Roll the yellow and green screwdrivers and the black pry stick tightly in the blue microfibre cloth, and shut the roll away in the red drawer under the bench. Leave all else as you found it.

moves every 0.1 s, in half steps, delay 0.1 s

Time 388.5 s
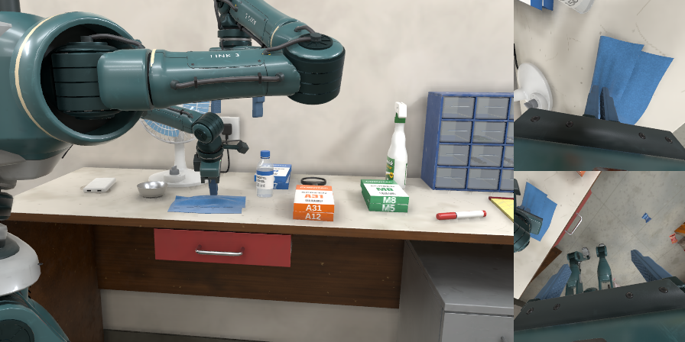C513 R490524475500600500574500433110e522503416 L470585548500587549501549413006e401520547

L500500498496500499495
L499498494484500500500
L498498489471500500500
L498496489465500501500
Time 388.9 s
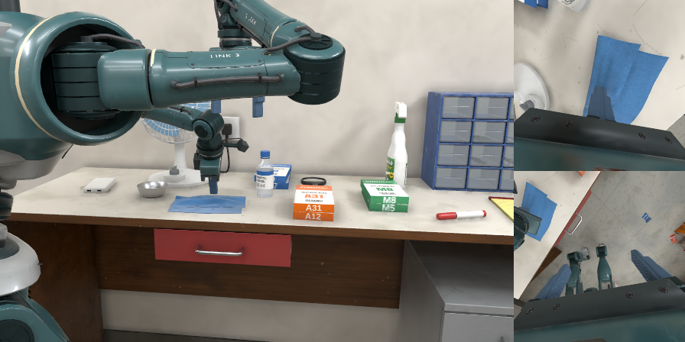C513 R490524475500600500574500433110e522503416 L470585547500591542501542409000e401520548

L501496488463500500500
L501496486461500500500
L499498485463500500500
L498498489467500499500
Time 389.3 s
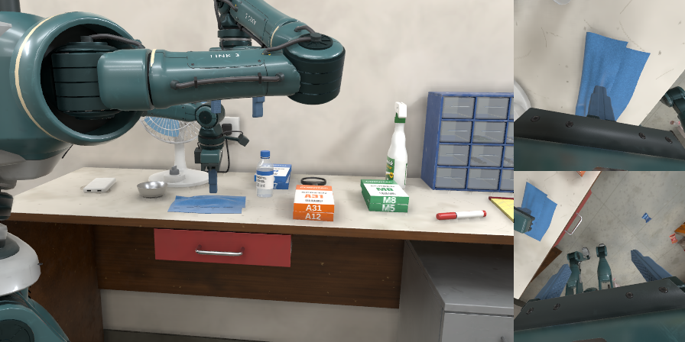C513 R490524475500600500574500433110e522503416 L470584545500598519501519402000e397522550

L500498492474500498500
hold
L500500498
L500500498500500500500
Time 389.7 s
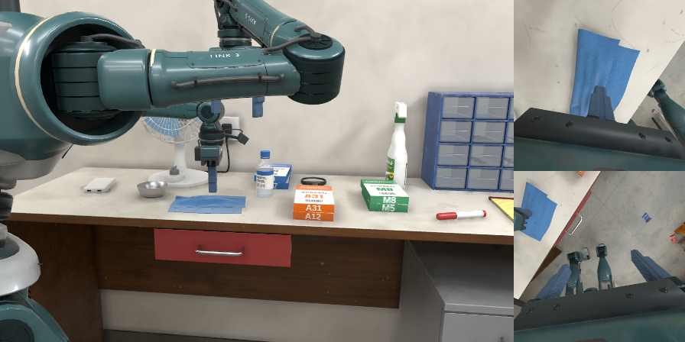C513 R490524475500600500574500433110e522503416 L470584543500600500501500400000e395524550

hold
L500504500
L499518496
L500532492
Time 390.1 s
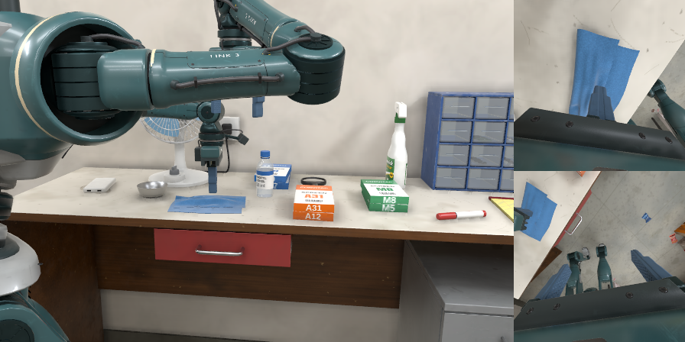C513 R490524475500600500574500433110e522503416 L470584542501600500501500400000e395524550

L499534494
L500526502
L500512518
L499504531
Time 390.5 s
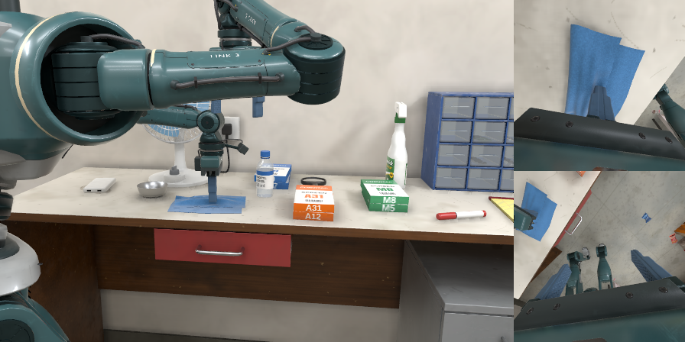C513 R490524475500600500574500433110e522503416 L470591542500600500501500400000e395527549

L500500537
L500500537
L500500537
L500500537
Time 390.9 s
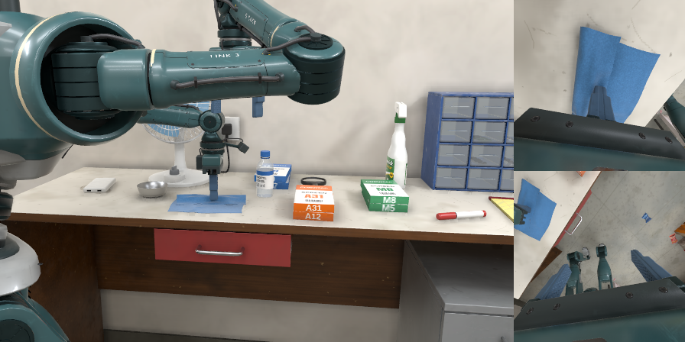C513 R490524475500600500574500433110e522503416 L470591550500600500501500400000e394527550

L500500537
L500500537
L500502537
L499504534e508494500
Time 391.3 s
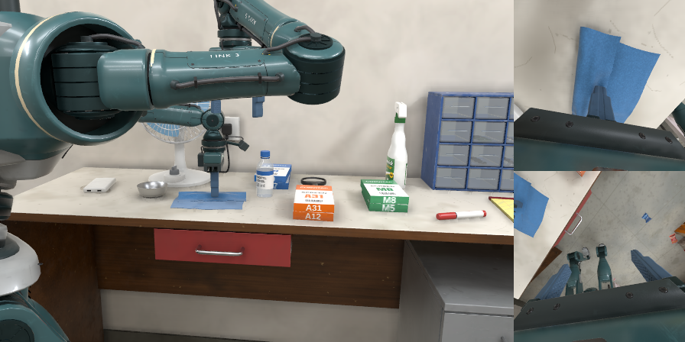C513 R490524475500600500574500433110e522503416 L470591558500600500501500400000e395526550

L495508534e504494501
L492510535
L490510537
L493506539
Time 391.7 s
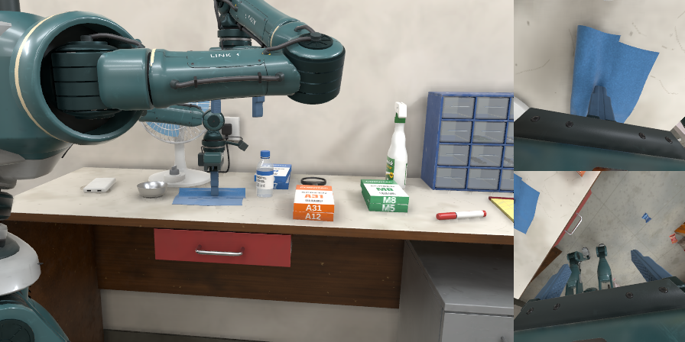C513 R490524475500600500574500433110e522503416 L468592566500600500501500400000e395525549

L495504540
L496498538
L495484532
L496472518500500500526
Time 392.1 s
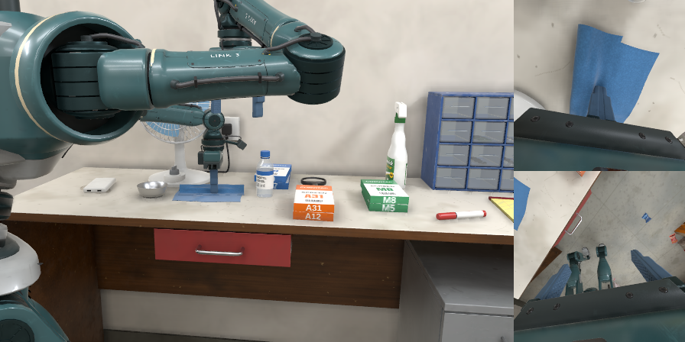C513 R490524475500600500574500433110e522503416 L467592574500600500501500400000e397525549

L496464491
L495462466
L496468446
L497478438
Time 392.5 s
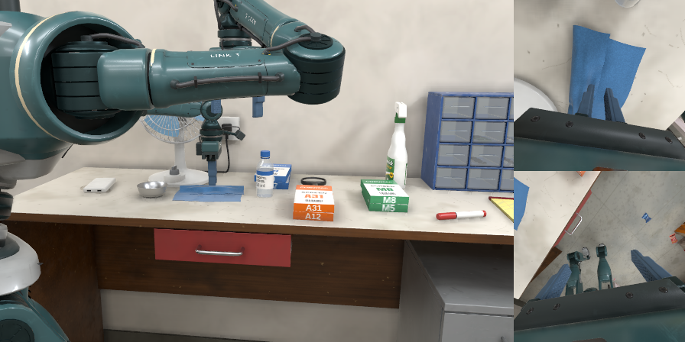C513 R490524475500600500574500433110e522503416 L466584570501600500501500400024e394522551

L498484442
L499488457e495490505
L499494477
hold
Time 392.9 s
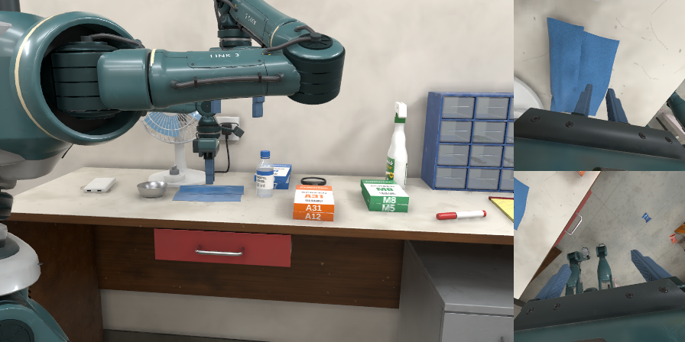C513 R490524475500600500574500433110e522503416 L466581560501600500501500400026e391521553

hold
L495518503500500500474
L490536506
L490540508
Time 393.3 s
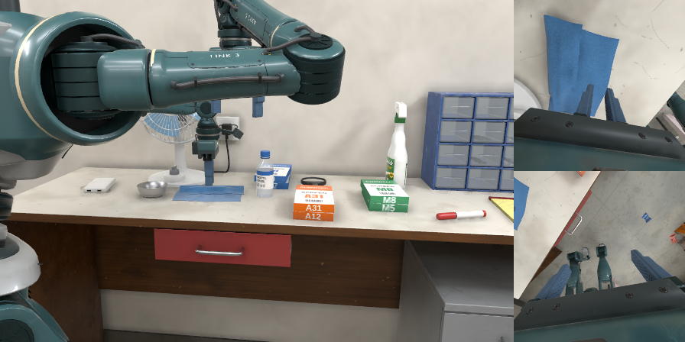C513 R490524475500600500574500433110e522503416 L465584559500600500501500400017e390521553

L492534507
L495528503
L498524502
L500522500
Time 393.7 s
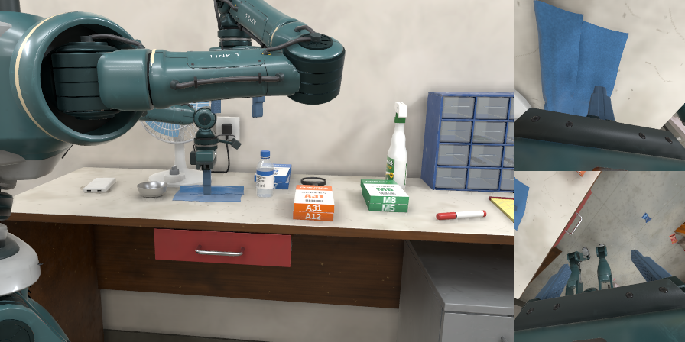C513 R490524475500600500574500433110e522503416 L464591561500600500501500400000e389525553

L500520498
L503512484
L504504472
L504504464
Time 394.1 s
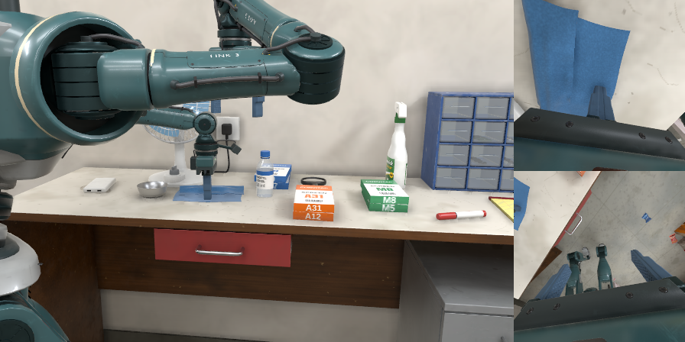C513 R490524475500600500574500433110e522503416 L464594560501600500501500400000e390527552

L504504462
L504504462
L504502462
L504502462
